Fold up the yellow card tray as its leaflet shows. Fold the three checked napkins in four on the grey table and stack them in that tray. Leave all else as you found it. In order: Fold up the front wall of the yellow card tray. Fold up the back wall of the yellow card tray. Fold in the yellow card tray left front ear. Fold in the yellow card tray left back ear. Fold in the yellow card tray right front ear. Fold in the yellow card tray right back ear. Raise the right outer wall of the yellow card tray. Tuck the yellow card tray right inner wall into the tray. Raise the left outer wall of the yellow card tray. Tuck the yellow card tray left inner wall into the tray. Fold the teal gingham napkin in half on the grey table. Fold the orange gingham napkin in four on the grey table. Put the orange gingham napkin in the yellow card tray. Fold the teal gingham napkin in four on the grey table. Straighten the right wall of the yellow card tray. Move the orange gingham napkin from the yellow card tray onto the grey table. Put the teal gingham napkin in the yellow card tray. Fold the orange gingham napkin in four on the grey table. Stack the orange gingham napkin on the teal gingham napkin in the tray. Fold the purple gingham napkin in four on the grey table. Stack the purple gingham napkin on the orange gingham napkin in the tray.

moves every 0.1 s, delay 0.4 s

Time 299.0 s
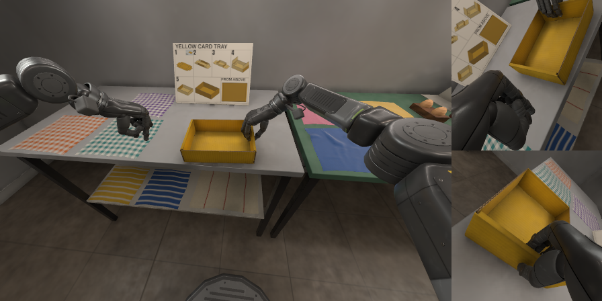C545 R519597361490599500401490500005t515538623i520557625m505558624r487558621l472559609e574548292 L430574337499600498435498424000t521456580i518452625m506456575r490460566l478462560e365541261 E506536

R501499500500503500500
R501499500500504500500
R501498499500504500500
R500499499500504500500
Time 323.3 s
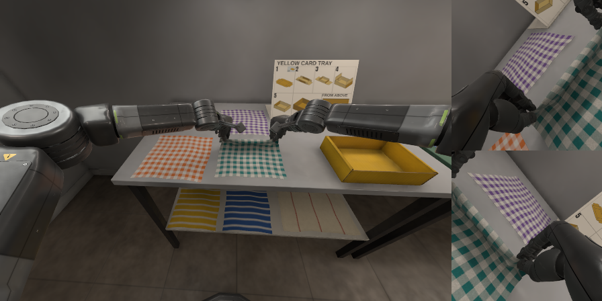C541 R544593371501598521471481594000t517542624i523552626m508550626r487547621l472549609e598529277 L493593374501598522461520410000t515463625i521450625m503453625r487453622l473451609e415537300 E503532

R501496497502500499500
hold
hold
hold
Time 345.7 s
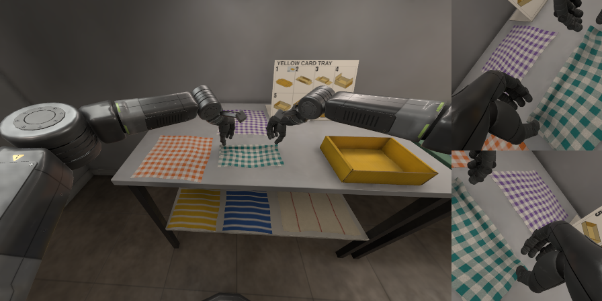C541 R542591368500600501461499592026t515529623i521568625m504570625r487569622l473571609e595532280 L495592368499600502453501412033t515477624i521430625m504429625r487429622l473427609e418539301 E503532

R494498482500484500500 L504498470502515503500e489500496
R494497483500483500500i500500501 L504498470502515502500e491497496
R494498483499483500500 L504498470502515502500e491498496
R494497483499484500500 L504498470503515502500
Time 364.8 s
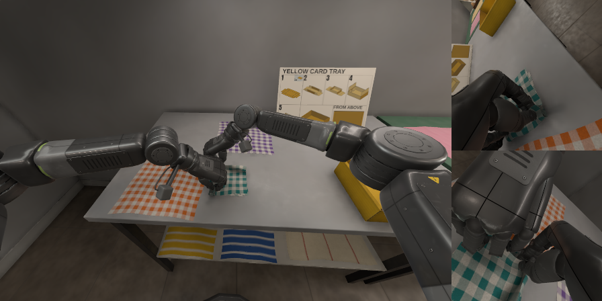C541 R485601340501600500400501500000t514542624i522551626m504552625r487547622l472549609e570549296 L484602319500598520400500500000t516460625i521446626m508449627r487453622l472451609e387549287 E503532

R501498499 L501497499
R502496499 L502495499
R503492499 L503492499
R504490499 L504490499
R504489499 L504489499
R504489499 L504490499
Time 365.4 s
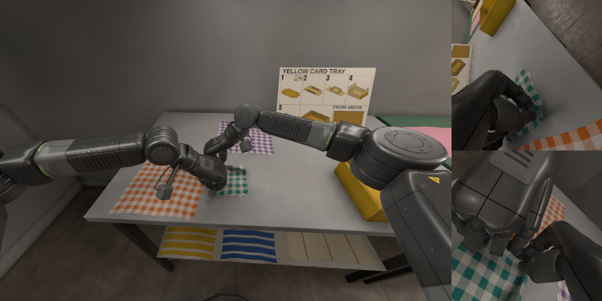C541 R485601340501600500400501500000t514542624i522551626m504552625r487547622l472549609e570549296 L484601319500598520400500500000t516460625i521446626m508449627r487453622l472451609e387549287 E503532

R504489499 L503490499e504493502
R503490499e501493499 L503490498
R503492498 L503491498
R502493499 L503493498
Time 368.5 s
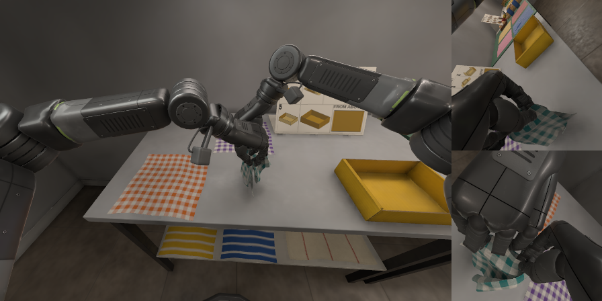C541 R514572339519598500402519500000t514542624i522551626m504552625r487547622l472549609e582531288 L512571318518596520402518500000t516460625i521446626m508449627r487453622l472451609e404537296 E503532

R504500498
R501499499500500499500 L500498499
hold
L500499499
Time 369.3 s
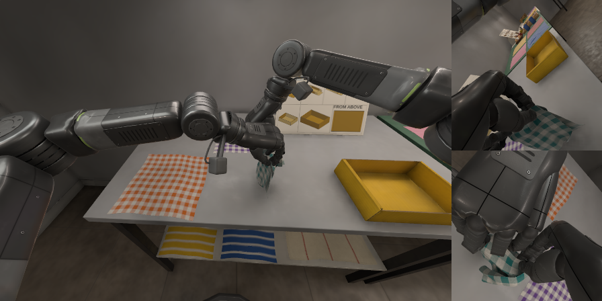C541 R524572338535593500407535500000t514542624i522552626m504552625r487547622l472549609e582527287 L523571318534592520406534500000t516460625i521446626m508449627r487453622l472451609e408541298 E503532

hold
hold
hold
hold
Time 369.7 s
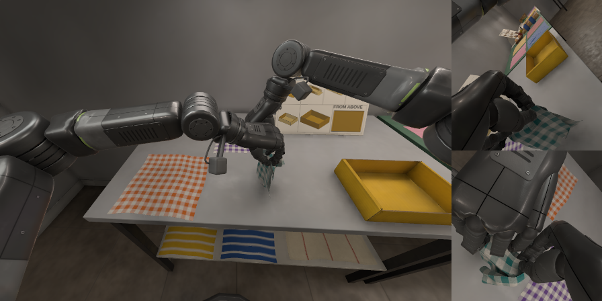C541 R524572338535594500406535500000t514542624i522552626m504552625r487547622l472549609e582527287 L523571318533592520406534500000t516460625i521446626m508449627r487453622l472451609e407541298 E503532

hold
hold
R494503498501500495500 L495505499500500494500
R489508498501500489500 L489512499501500489500
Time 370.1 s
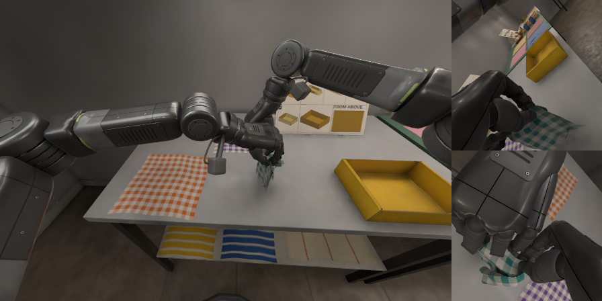C541 R523572338535594500406535500000t514542624i522552626m504552625r487547622l472549609e582527287 L523571318533592520406534500000t516460625i521446626m508449627r487453622l472451609e407541298 E503532

R482513498501500487500 L482517500500500486500e472528489
R480515499501500488500 L480516500500500487500e472527487
R480516499500500490500 L480516500500500489500
R481516500500500491500 L482516499500500492500
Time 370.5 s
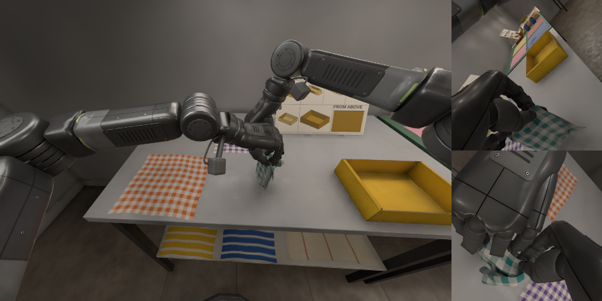C541 R523573338537593500407537500000t514542624i522552626m504552625r487547622l472549609e581526287 L522572318535591520407536500000t516460625i521446626m508449627r487453622l472451609e406543298 E503532

R481515500500500493500m501488494 L482516500500500493500
R481516500501500493500e472504506 L482517499500500493500
R482516500501500494500 L481516500500500494500
R482515500501500495500 L481516500500500495500
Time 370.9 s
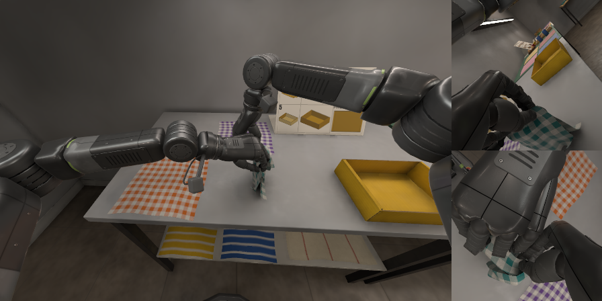C541 R516578338552585500415552500000t514543624i522552626m504552625r487547622l472549609e570526291 L516578318551584520415552500000t516460625i521446626m508449627r487453622l472451609e395554293 E503532

R482515500500500496500 L482515500500500496500
R482516500500500497500 L483516499500500496500
R482516499500500497500 L483516499500500497500
R482515500 L482516500500500497500
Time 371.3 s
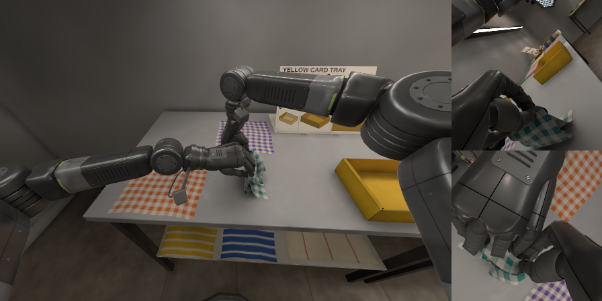C541 R509584338560580500420560500000t515543624i522552626m506553626r487547622l472549609e559527293 L508584318559578521420560500000t516460625i521446626m508449627r487453622l472451609e387564286 E503532

R483514500e480515504 L483513500
R484512500501499499500e483520504 L484512500
R487508499e487518503 L487508500
R491506499500500500500e490514502 L490507499
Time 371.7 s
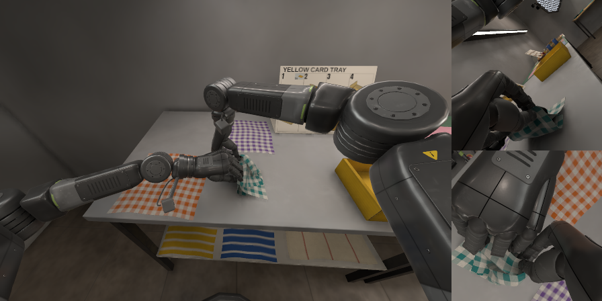C541 R502591338564576500424564500000t515543624i522552626m506553626r487547622l472549609e550531295 L501591318563575520423564499000t516460625i521446626m508449627r487453622l472451609e382575279 E503532

R496503500 L495503499
R499500499
hold
hold
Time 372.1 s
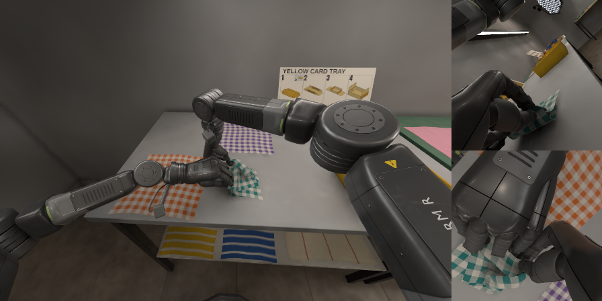C541 R495597339566575501425566500000t515543624i522552626m507553626r487547622l472549609e544538297 L494597319564574521424565500000t516460625i521446626m508449627r487453622l472451609e379581273 E503532

hold
hold
hold
R503498499 L502498499
hold
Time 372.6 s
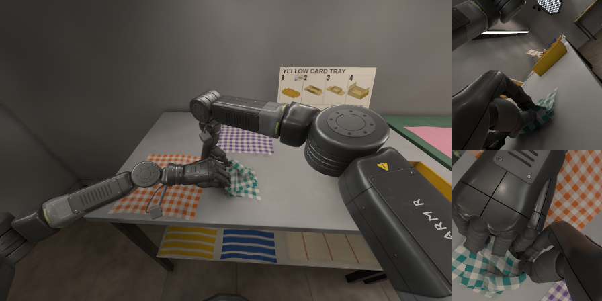C541 R494598339565576500424565500000t515543624i522552626m507553626r487547622l472549609e543539297 L493598319564574520424565500000t516460625i521446626m508449627r487453622l472451609e378582271 E503532

L502498499
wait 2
R503497499500500502500 L504496499500500502500
R506494499500500504500e513504501 L506494498500500504500
R509491499500500507500e522506501 L509490498501500507500
R511489498500500509500e526505501 L511489498500500510500
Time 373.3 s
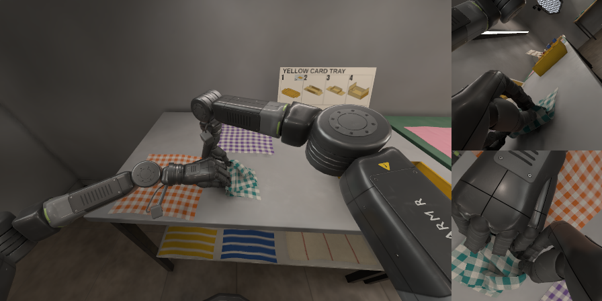C541 R494598339565576500424565500000t515543624i522552626m507553626r487547622l472549609e543539297 L493598319564574520424565500000t516460625i521446626m508449627r487453622l472451609e378582272 E503532

R513487498500500511500 L513486499500500511500e508465521
R514486498500500512500 L513486498500500512500
R514486499500500513500 L513486498500500512500
R513486498500500513500 L513486498500500513500
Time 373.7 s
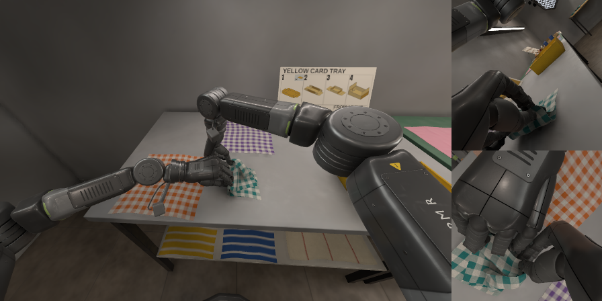C541 R496596339560580500420560500000t515543624i522552626m506553626r487547622l472549609e548540297 L495596319559578521420560500000t516460625i521446626m508449627r487453622l472451609e379577275 E503532

R512487499500500514500 L512488499500500514500
R511489499500500515500 L511489499500500515500
R510490499499500515500 L510490499500500516500
R510491498500500515500 L509490499500500516500e524471516
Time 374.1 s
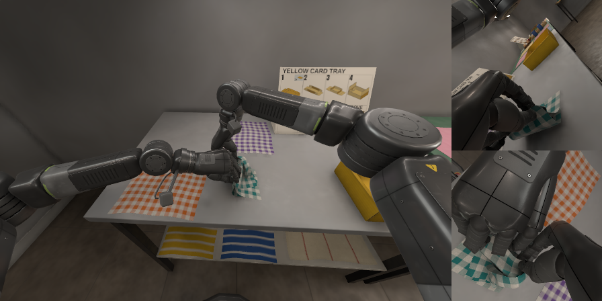C541 R500591339546589501411546500000t515543624i522551626m507552626r487547622l472549609e560540297 L500591319545587520411546500000t516460625i521446626m508449627r487453622l472451609e383564283 E503532

R509491498500500516500 L509490498500500516500
R510491499500500516500 L509490498500500516500
R509491499499500516500e522512492 L509491498500500515500
R508492499500500515500e521512491 L508492499500500515500
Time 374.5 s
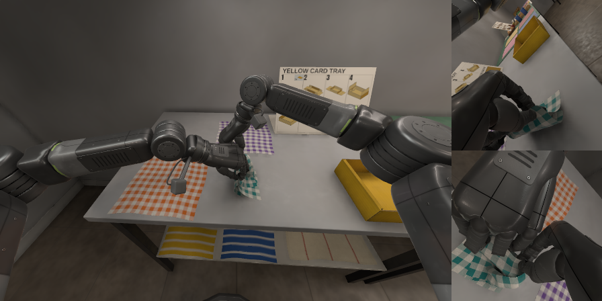C541 R504587339527596500404527500000t515542624i522551626m507552626r487547622l472549609e572543295 L503587319526594520404527500000t516460625i521446626m508449627r487453622l472451609e391553290 E503532

R506494499500500514500e518513492 L506493499501500515500
R505495499500500513500 L505494498501500513500
R503497499500500511500 L503497499500500511500
R502497499500500509500 L502497499500500508500
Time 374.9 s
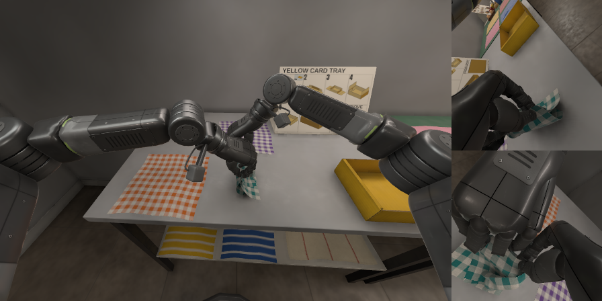C541 R506584339506600500400506500000t515542624i522551626m507552626r487547622l472549609e582548291 L505584318506598520400506500000t516460625i521446626m508449627r487453622l472451609e401542295 E503532

hold
L500498499500500501500
R499499499 L499499499
hold
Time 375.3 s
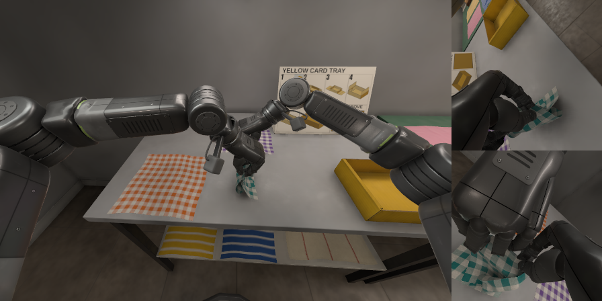C541 R507582339490600501400490500000t515542624i522551626m507552626r487547622l472549609e589553288 L506582318490597521401490500000t516460625i521446626m508449627r487453622l472451609e410535298 E503532

hold
hold
hold
R498499498 L499499499
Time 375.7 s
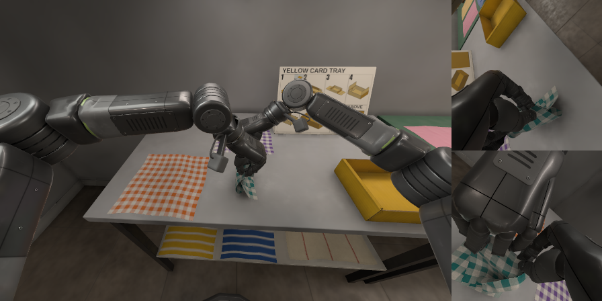C541 R507582339486599501401486500000t515542624i522551626m507552626r487547622l472549609e590555287 L506582318486597520401486500000t516460625i521446626m508449627r487453622l472451609e413534298 E503532

hold
hold
hold
hold
R502495499 L502495499
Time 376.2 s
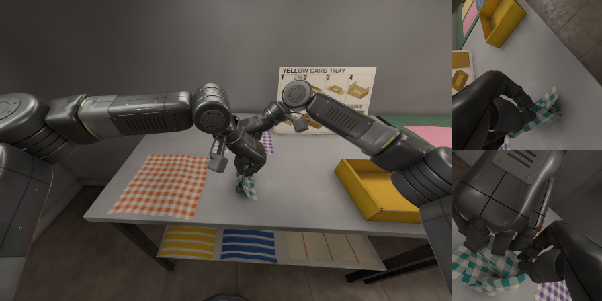C541 R507582339486599501401486500000t515542624i522551626m507552626r487547622l472549609e590555288 L506582318487597521401486500000t516460625i521446626m508449627r487453622l472451609e412534298 E503532

R505490499500500498500 L504490499500500499500
R509483499500500497500 L508484498500500497500
R511479498500500496500 L511480498500500495500
R513477498500500495500 L513477498500500495500
R514477498500500494500 L514477498500500495500
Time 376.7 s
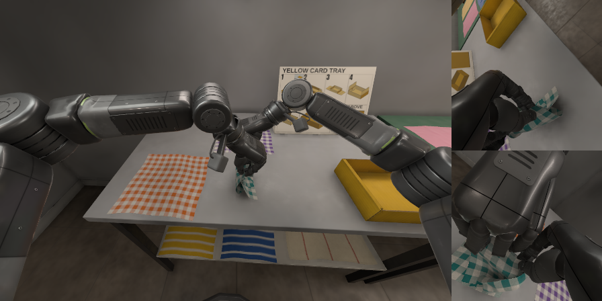C541 R508582338486599500401486500000t515542624i522551626m507552626r487547622l472549609e590555287 L507581318487597520401486500000t516460625i521446626m508449627r487453622l472451609e413534298 E503532

R515478498500500494500 L515478498500500495500e508492500
R514479498500500495500 L515479499500500495500
R512483498500500496500e500485498 L512483499501500495500
R508487499500500497500 L508488499
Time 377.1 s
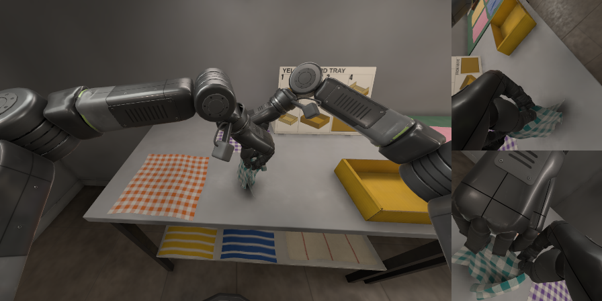C541 R513574338492600500400492500000t515542624i522551626m507552626r487547622l472549609e591550287 L512574318492598520400492500000t516460625i521446626m508449627r487453622l472451609e414532298 E503532

R504493499 L504493499500500498500
hold
hold
hold
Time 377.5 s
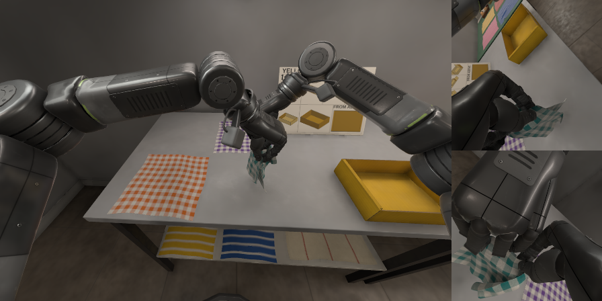C541 R518567338499600500400499500000t515542624i522551626m507552626r487547622l472549609e591544287 L517567318499598521400499500000t516460625i521446626m508449627r487453622l472451609e417529299 E503532

hold
hold
hold
hold
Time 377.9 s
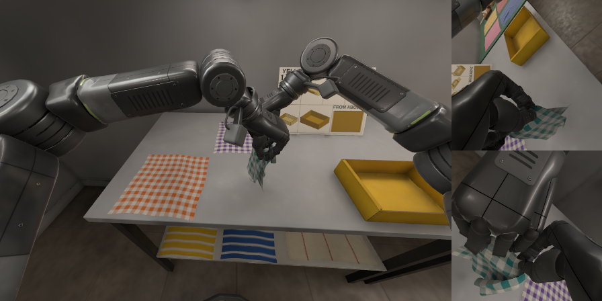C541 R519566338500600500400500500000t515542624i522551626m507552626r487547622l472549609e591543286 L518566318500598520400500500000t516460625i521446626m508449627r487453622l472451609e418529299 E503532

hold
hold
hold
hold
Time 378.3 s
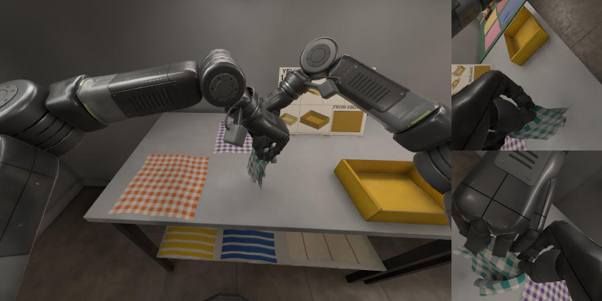C541 R519566338500600500400500500000t515542624i522551626m507552626r487547622l472549609e591543286 L518566318500598520400500500000t516460625i521446626m508449627r487453622l472451609e418529299 E503532

hold
hold
hold
hold
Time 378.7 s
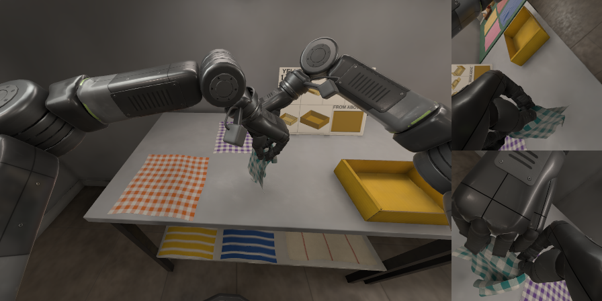C541 R519566338500600500400500500000t515542624i522551626m507552626r487547622l472549609e591543286 L518566318500598520400500500000t516460625i521446626m508449627r487453622l472451609e418529299 E503532

hold
hold
hold
R499502499500500499500 L498503498500500499500
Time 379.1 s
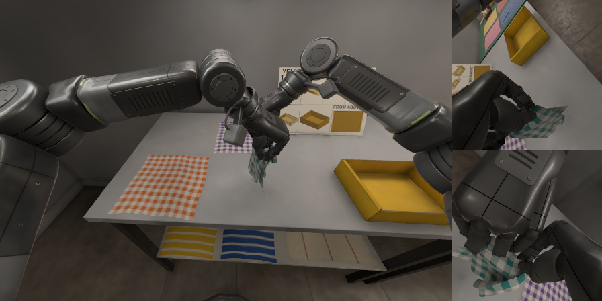C541 R519566338500600500400500500000t515542624i522551626m507552626r487547622l472549609e591543286 L518566318500598520400500500000t516460625i521446626m508449627r487453622l472451609e418529299 E503532

R497506499500500497500 L497507498500500498500
R496512499500500496500 L496512499500500496500
R494515499500500495500 L494514500500500495500
R492517499500500494500 L492517499500500494500
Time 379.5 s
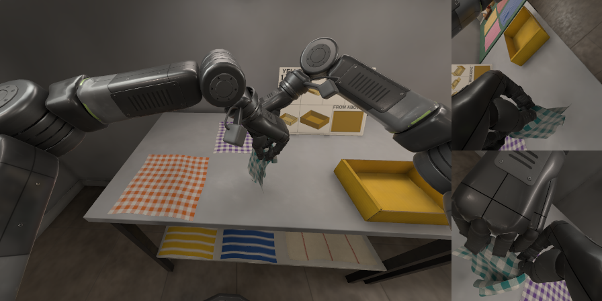C541 R519566338500600500400500500000t515542624i522551626m507552626r487547622l472549609e591543286 L518566318500598520400500500000t516460625i521446626m508449627r487453622l472451609e418529299 E503532

R489516500501500493500 L489517499500500493500
R486515500501500493500 L486515499500500493500
R483514499500500492500 L483513500500500492500
R482512499500500492500 L482512500501500492500
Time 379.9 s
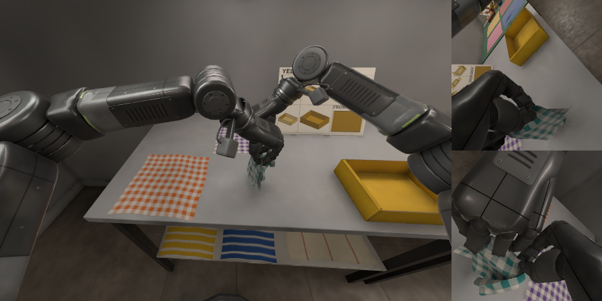C541 R518571338505600500400505500000t515542624i522551626m507552626r487547622l472549609e590544287 L517571318505598520400505500000t516460625i521446626m508449627r487453622l472451609e415533299 E503532

R482511500500500492500 L482513500500500492500
R483511500501500493500 L483512500500500493500e477516490
R483513500501500494500e481496507 L483512500500500494500
R484514500501500494500 L484513499500500494500
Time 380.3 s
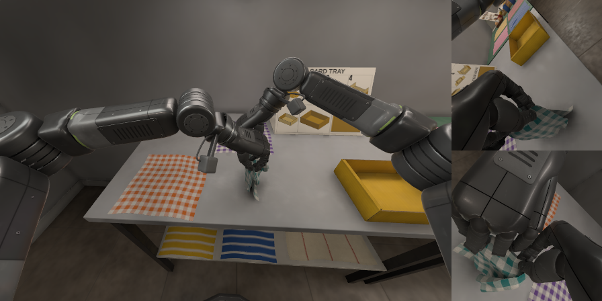C541 R512578338516599500401516500000t515542624i522551626m507552626r487547622l472549609e585544290 L512578318515597520401516500000t516460625i521446626m508449627r487453622l472451609e406541297 E503532

R484513500500500495500 L484514499500500495500
R484513499500500495500 L485514499500500495500
R485514499500500496500 L485514500500500496500
R485514500501500496500 L485514500500500496500
